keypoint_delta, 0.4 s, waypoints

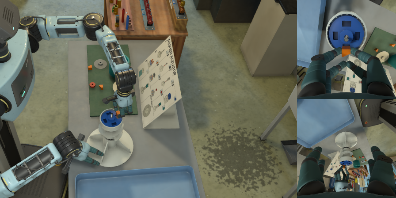R -105 1175 637, 16 91 39, -93 0 37, 112, tips 19 -66 131, 19 66 131, -19 66 131, -19 -66 131. L 31 1242 882, -1 100 0, -45 0 89, 15, tips 19 15 131, 19 -17 131, -19 -7 128, -19 7 128. Base. Camera 1516, 9 79 61, 99 -12 0

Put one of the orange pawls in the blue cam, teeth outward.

R500500500500500501500500501m500500500 L501517501505500485491500511t500493498i500513496m500502499r500498499 B500500500
